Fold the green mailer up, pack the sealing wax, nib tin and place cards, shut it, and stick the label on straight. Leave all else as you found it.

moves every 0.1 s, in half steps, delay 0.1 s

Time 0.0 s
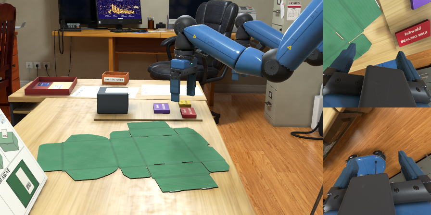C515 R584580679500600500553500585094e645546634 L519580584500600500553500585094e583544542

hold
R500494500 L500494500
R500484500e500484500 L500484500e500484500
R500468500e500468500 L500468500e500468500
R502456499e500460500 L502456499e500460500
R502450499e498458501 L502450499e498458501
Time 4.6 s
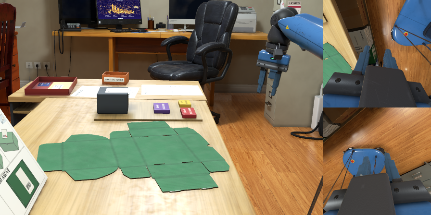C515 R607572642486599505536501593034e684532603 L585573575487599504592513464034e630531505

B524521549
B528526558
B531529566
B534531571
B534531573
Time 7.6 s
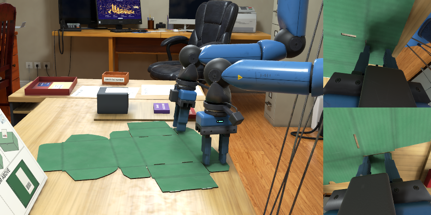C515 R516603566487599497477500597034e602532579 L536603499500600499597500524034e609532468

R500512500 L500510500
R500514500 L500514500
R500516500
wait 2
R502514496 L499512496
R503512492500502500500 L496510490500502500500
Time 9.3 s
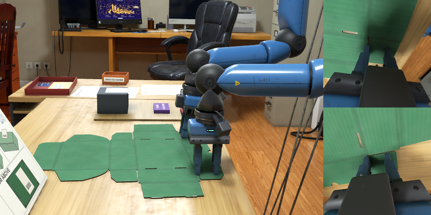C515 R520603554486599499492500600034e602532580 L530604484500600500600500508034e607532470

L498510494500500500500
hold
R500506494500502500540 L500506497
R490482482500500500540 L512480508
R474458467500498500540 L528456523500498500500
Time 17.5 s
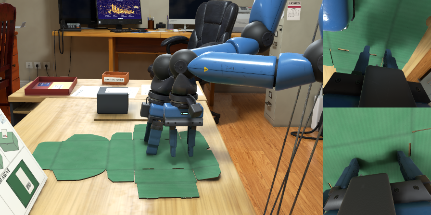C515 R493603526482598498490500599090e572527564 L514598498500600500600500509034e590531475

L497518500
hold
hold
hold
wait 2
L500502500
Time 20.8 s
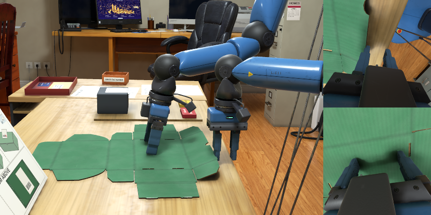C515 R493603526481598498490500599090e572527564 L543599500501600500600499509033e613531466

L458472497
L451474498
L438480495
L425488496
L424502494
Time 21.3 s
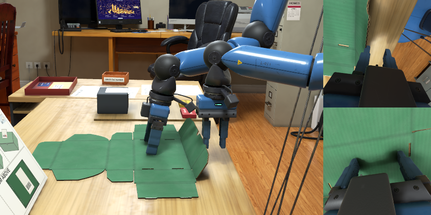C515 R493603526480598498490500599090e572527564 L534591499500600500600500509033e607532469

L431510494
L442520494
L452530494
L462534496
L473534497
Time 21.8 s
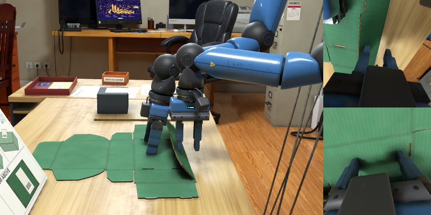C515 R493603526481598498490500599090e572527564 L518594498500600500600500509033e593531474

R510528505 L480538496
L485544497
L489542496
hold
hold
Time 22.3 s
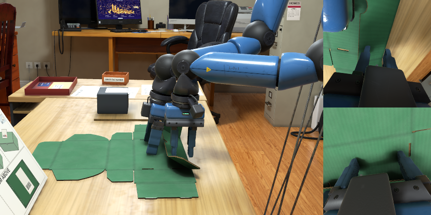C515 R493603525480598498489500599090e572527564 L515598498498600500600502509032e591531474

hold
hold
hold
hold
L499518498
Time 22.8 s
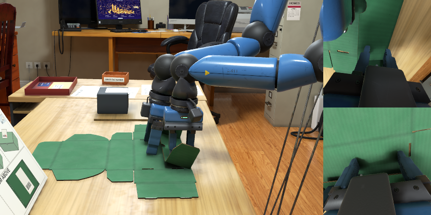C515 R493603525481598498489500599090e572527564 L514600498498600500600502509033e590531474

hold
hold
R503494516500500494460
R493464532500500494460
R469460553500500497460
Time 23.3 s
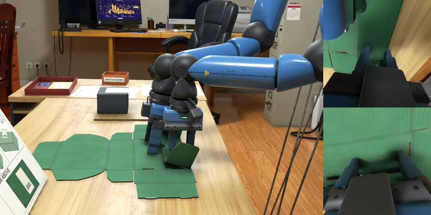C515 R494602527483598498489500599090e573528565 L514600498498600500600502509033e590531474

R459482575500500494500
R451496584500502494460
R449500584500502494467
R451502584502502493500
R450500586
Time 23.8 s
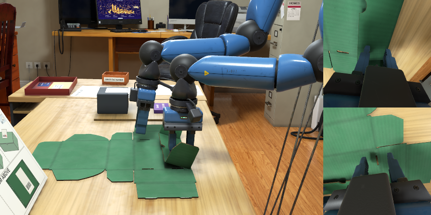C515 R484597546487599498490501600039e567526569 L514600498498600500600502509033e590531474

R451500584502502496500
R455506579502502496500
R465526554502500496500
R480544525
R491540505
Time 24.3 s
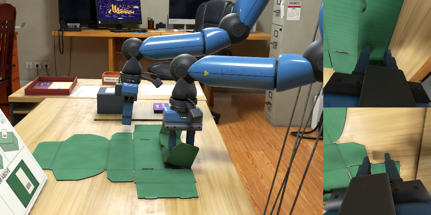C515 R472599567491600499491500600035e555521574 L514600498498600500600502509033e590531474

R496524495
R498510489
R498500486
R498490489
R499480493
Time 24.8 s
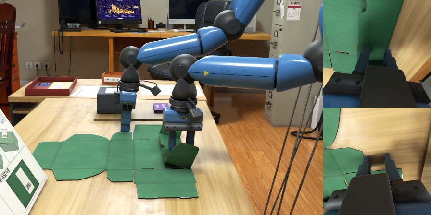C515 R472604567491600499491500600034e552520574 L514600498498600500600502509033e590531474

R498470489
R500462482
R501460473
R502464466
R502470459
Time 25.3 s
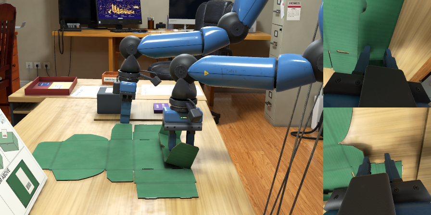C515 R472594564491600500491499600034e555521573 L514600498498600500600502510033e590531474

R502478453
R502496451498500501500
R501514449
R500522442500500503500
R499520440500500506500
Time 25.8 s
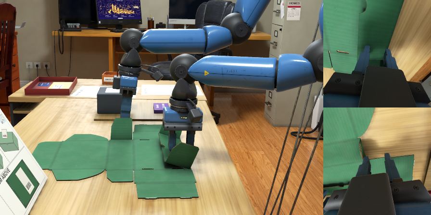C515 R473590552490599499491500600034e556521569 L514600498498600500600502510033e590531474

R498528449500500506500
R497538457498500504500
R497544469498500504500
R496542480
R496528490500500503500
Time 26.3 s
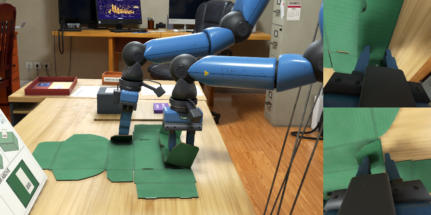C515 R473598539485599499491500600035e555520564 L514600498498600500600502509033e590531474

hold
hold
R530490501501500492526
R564480492501500486500
R589488453500500497500
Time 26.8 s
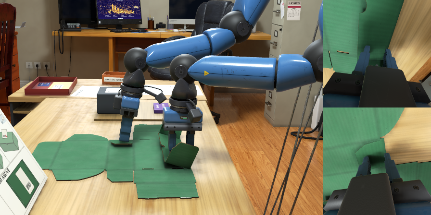C515 R476600538486599499491500600034e556521564 L514600498498600500600502509033e590531474

R594504422499500511500
R564520442499500511500
R520528477
R497526497
R494520500 L499512498
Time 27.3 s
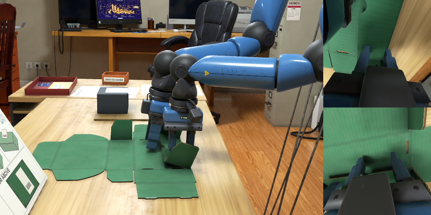C515 R494601526482598499491500600060e572527564 L514600498498600500600502509033e590531475

R497516500 L504490499
R498520501 L510462499
L533426501
R498520501 L545408500502496499500
L510438481502466499500
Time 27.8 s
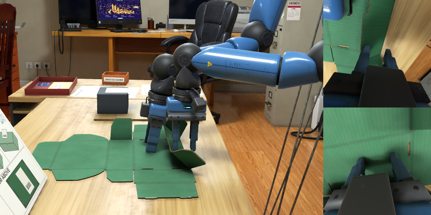C515 R493603526483598498491500600060e571527564 L518591498499600500600501509034e594531474

L459478456503436500500
L433498444504424502500
L428504441503422503500
L426510439503420503500
L425518438503422503500
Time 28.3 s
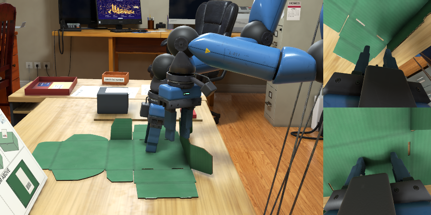C515 R493603526483599498491500600060e571527564 L509583487497600502580502560034e589531473

L422530435503422503500
L421542433503424503500
L420548432501426504500
L424550436501428504500
L444558456501448504500
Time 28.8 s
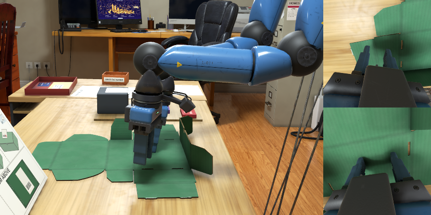C515 R493603526483599498491500600060e571527564 L489592469493600501518501598034e572526470

L466564479500472503500
L483548496500488500500
L494526505
L496512511
L496502514
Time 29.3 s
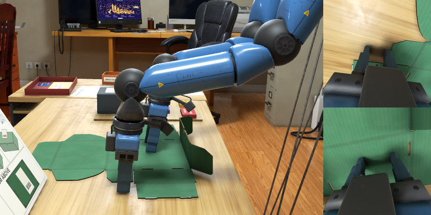C515 R493603526483599498491500600060e571527564 L481604463492600499491500600034e561521468

L496492511
L496480511501500502500
L496468517
L494462521
L494462529
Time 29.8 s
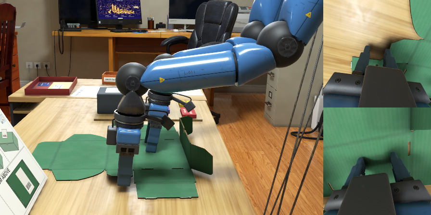C515 R493603526483599499491500600060e571527564 L481599464491600499490501600033e563522469

L493464538
L493470543
L492480549
L491498550501500502500
L489514552500500503500
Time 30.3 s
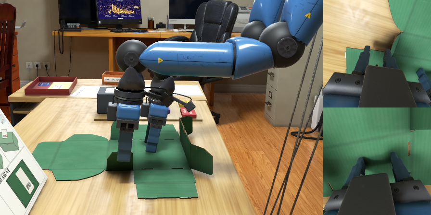C515 R493603526482598498491500600060e571527564 L480589474491600499491500600034e564522472

L489518554500500503500
L489520557500500506500
L489528552
L488536542501502504500
L489542528501502504500
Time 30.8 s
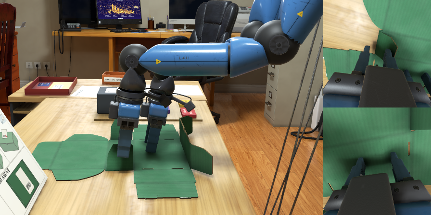C515 R493603526483598498491500600060e571527564 L478594488487599498490500600034e562522477

L493538517500500503500
L500498503500500494500
L505452488502500487500
L500432476502500490500
L494436471500500494500
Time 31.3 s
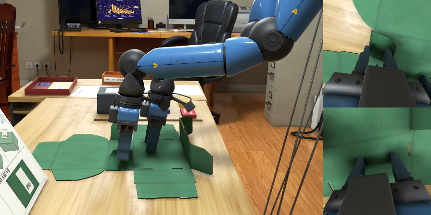C515 R493603526483598498491500600060e571527564 L478595491489599499491500600034e560520478

L488468476501500489500
L486506483501500480500
L489540491
L495556497500500494500
L500540500
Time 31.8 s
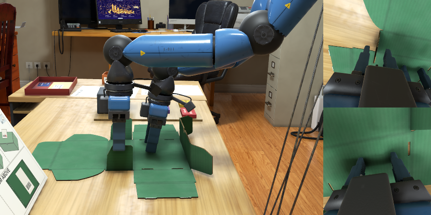C515 R493603526483599498491500600060e571527564 L476590486499600500491500600034e554516477

L497512500
hold
hold
hold
hold
L494504500
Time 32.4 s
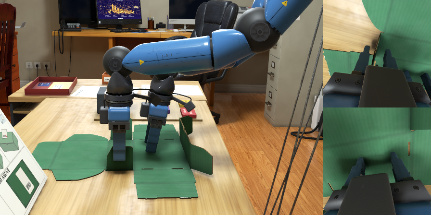C515 R493603526483598498491500600060e571527564 L476595486500600500491500600034e552515477

hold
L496504498
hold
hold
L493502501500500500466
L493502501500502500500
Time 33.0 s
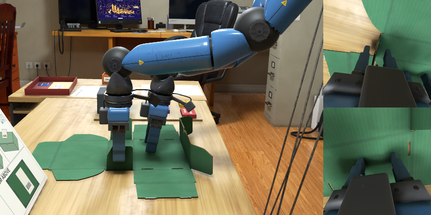C515 R493603526483598498491500600060e571527564 L476595486500600500491500600034e552515477

L503496503500502506500
L518488506499502511500
L531488505499500517500
L537490503499500520500
L544498505499500520500
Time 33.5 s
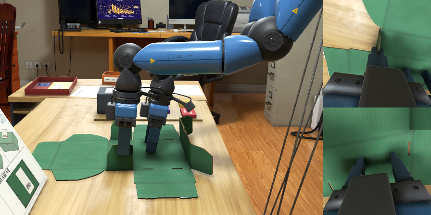C515 R493603526483599498491500600060e571527564 L479593487491600499492500600003e562521476

L553502507499502517500
L559510510499504514500
L560522511499506514500
L559534513499508511500
L556544510499510508500
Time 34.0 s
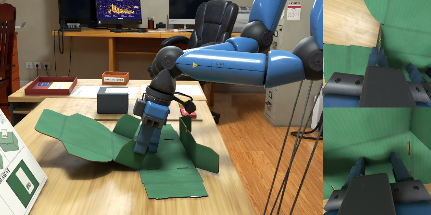C515 R494603526484599498491500600061e571527564 L489591487466594496488500599003e586530474

L546554508500508503500
L539560506499508498500
L529562506
L522562504500506484500
L517566504
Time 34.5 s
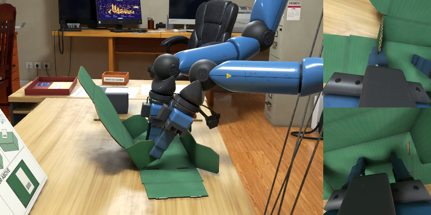C515 R494603526482598498491500600061e571527564 L498594488450586495489499599003e602532471

L514570504
L507566502
hold
L492552499500506482500
L487538500
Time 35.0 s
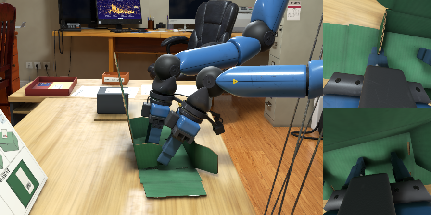C515 R494603526481598498491500600060e571527564 L502599489452587495490500600003e604532470

hold
hold
hold
hold
R500476503500498497460
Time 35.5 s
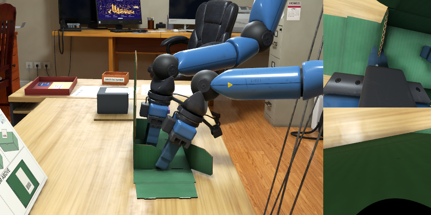C515 R493603526482598498492500600060e571527564 L501602489455589496492500600002e602532471

R501430502500498497460
R498400501500500500460
R511404509
R539436530502502499460
R567470553502502499463
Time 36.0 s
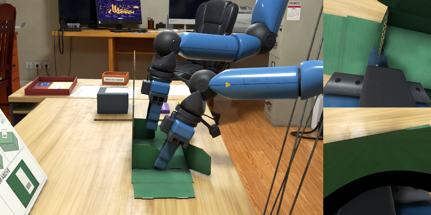C515 R494585527482598498492500600043e575528566 L500602489455589496492500600002e602532471

R579490564
R580498565
R580502565
R580502565
R580502565
